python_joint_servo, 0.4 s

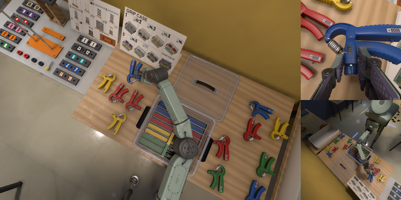R joints 2 92 -77 56 -81 74 -56, 841 418 150, 7 53 -85, 94 25 24, 22. Torso joints 606. Base. Camera 534 179 1090, 22 12 -97, 47 -88 0
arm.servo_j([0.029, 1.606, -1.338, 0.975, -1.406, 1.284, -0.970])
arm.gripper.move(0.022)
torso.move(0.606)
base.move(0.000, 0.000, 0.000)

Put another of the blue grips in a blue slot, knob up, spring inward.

arm.servo_j([0.205, 1.791, -1.370, 1.312, -1.479, 1.442, -1.130])
arm.gripper.move(0.013)
